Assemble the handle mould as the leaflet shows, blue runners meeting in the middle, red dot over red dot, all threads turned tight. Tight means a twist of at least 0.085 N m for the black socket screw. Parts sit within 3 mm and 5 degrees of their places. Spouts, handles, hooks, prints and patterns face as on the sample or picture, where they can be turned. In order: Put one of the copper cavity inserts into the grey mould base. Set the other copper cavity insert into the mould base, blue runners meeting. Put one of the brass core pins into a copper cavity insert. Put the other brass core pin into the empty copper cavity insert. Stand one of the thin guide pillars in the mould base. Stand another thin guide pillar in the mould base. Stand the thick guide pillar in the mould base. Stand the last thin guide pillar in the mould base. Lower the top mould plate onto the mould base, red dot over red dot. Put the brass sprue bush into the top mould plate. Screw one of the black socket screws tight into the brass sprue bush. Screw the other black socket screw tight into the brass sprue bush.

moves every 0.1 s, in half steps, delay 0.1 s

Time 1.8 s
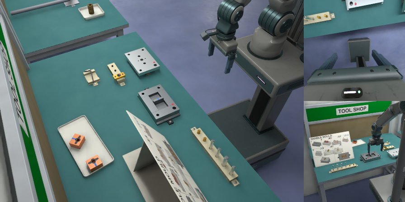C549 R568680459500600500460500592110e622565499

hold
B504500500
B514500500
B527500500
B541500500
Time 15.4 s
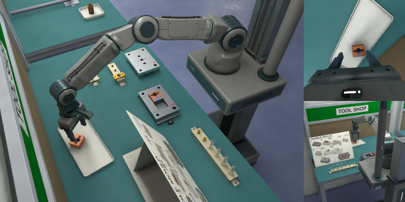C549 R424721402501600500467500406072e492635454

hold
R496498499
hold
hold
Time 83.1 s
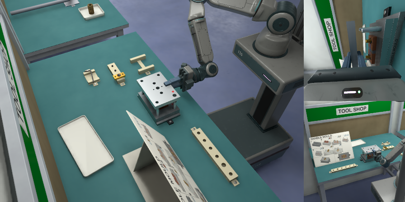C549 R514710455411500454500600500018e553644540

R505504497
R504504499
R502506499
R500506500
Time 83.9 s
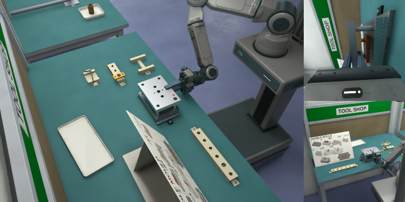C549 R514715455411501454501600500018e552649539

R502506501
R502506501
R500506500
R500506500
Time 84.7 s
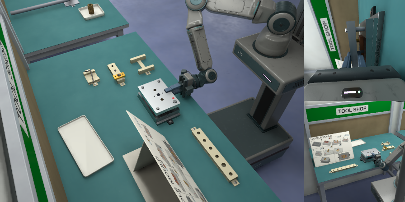C549 R514720455412501453501600500018e552653538

R500508500
R502506501
R502502501
hold
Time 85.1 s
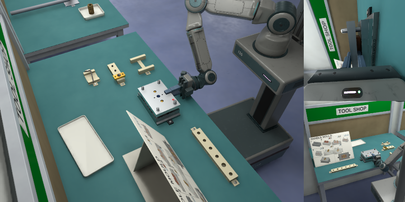C549 R514722455412500453500600500018e551655538

hold
R500498500501500498510
R500494500501500498508
hold
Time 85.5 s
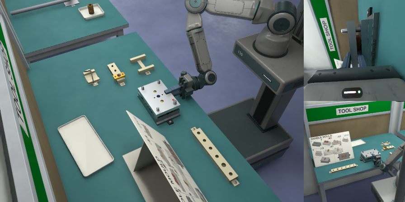C549 R514721455411500454500600500028e551655537

hold
hold
hold
hold
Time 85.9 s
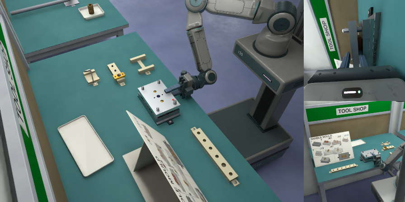C549 R514721455411500453500600500026e551654538

hold
hold
R500502500
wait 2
R524502511
R549498525
R567486535
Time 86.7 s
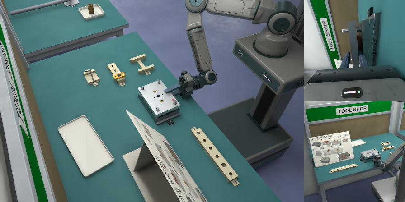C549 R516722455411500453500600500026e551655538

R564466536502502499500
R525440527513502498500
R480422517528504496520
R437430516551506490500
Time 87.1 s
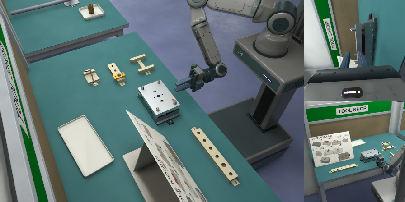C549 R526715462411503454501600504026e554649543

R414452522569506486500
R408470528577502480500
R413484530578498476500
R424494531578490471500
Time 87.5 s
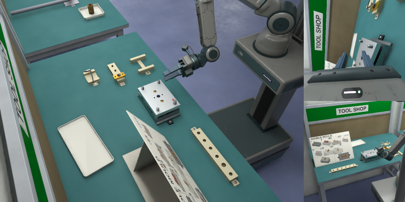C549 R510704467411529464510588546046e563613536

R433500528574482468500
R442504524568474462500
R454506520563470459500
R467504511550466459500
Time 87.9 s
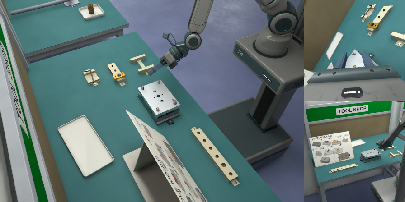C549 R496704473425562479517549586046e574593517

R478502504541466462500
R481504507536464463500
R483504507536456459500e491530414
R487506515536450450500e468546453
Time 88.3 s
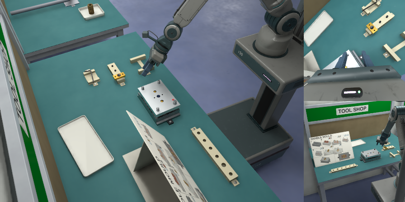C549 R489704474449585487502517599046e579590492

R490508520535446448500
R493508515528448450500
R497506511519458458500
R499502510511470470500
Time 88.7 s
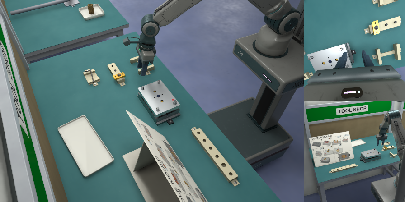C549 R487705477485599496468499595046e571601486

R501500504505484483500
R502500501
hold
hold
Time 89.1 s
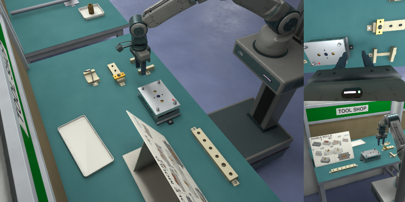C549 R487705478500600501454500589046e565609487

B502500500
B512500500
B528500500
B543500500
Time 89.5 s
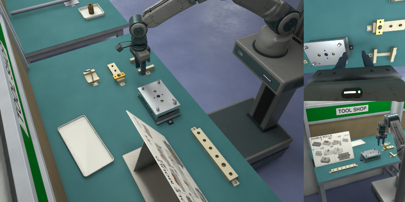C549 R486705478500600500455500589046e564608486

B552500500
B553500500
B546500500
B534500500
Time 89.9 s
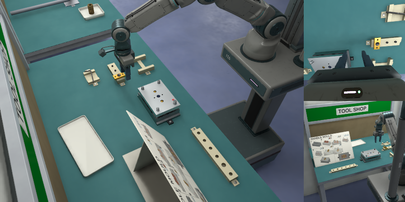C549 R467705469500600500455500589046e546608478

B517500501
hold
hold
hold
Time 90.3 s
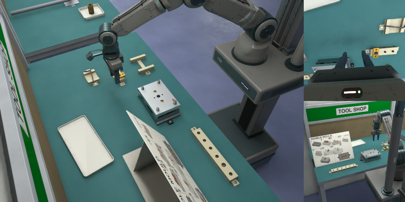C549 R459705465500600500455500589046e538609474

hold
hold
hold
R500512521
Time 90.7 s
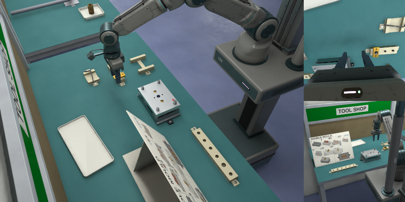C549 R459705466500600500455500589046e538608474

R497524545
R496538574
R494544588
R494550594
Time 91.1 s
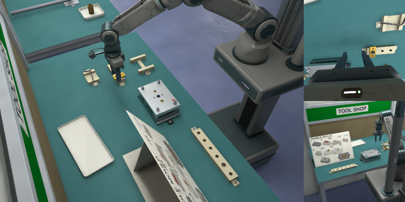C549 R459709474500600500454500589046e536609478

R495550591
R496540574
R498528554
R498514529
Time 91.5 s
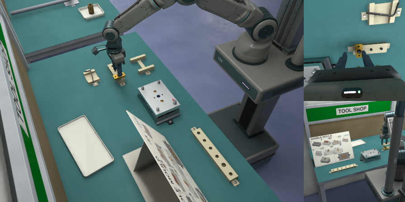C549 R458719492500600500455500589046e532614488

hold
R500500500
hold
hold
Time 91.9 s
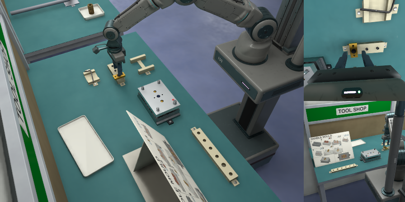C549 R458721496500600500454500589046e531615490

hold
R501516498
R503534497
R503542497
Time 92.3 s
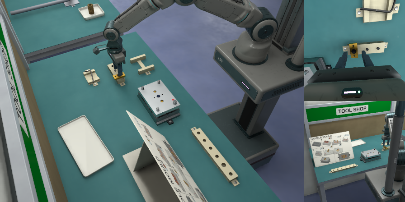C549 R458723496500600500454500589046e531615489

R502536499
R500522500
hold
hold
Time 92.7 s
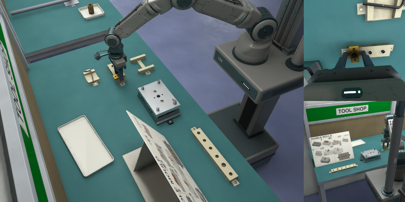C549 R458730495500600500454500589046e529619489

R502498501498500501460
R502500501498500501460
R499500502500500500473
hold
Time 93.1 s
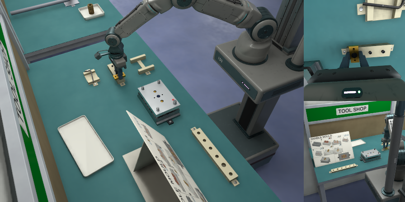C549 R458729495500600499454500589027e529619490

R500500500
hold
hold
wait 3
R500474500
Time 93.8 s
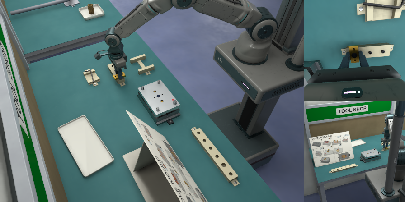C549 R458729495500600500454500589027e529619490

R502446499
R512418489
R526410477
R546420458
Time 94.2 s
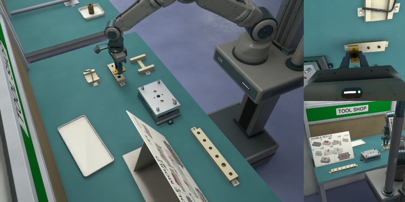C549 R460718494500600500455500589027e532613489

R566444441
R579472428
R582490425
R582498425
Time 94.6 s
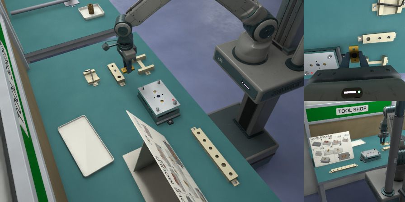C549 R473708481499600500455500589027e543598484

R584498425
R584498423e549466456
R584500423
R582500425
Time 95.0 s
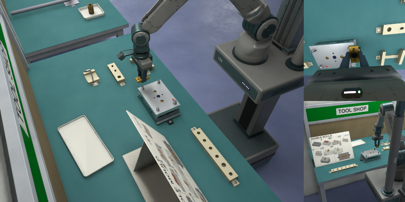C549 R491708466499600500455500589027e554590475

R578504430
R563512446
R543522463501498498500
R518518482
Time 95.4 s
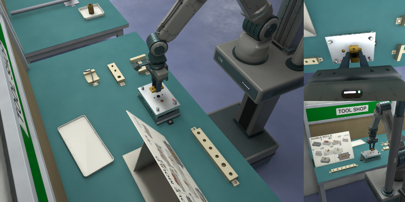C549 R505710453500600500455500589027e562586468

hold
hold
R500498500
R500500500
R499506502
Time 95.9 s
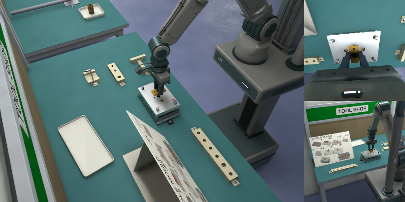C549 R506712451500600500454500589027e562586467

R499512502
R499520502500502500500
R500524500
R500528500
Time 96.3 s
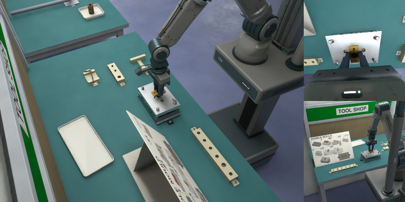C549 R506714451500600500454500589027e561588466

R500530500
R500536500
R500538500
R502530501
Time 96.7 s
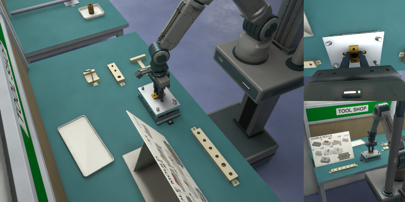C549 R506718451500600500455500589027e558590465

hold
hold
R502512501
R502502501500500500513
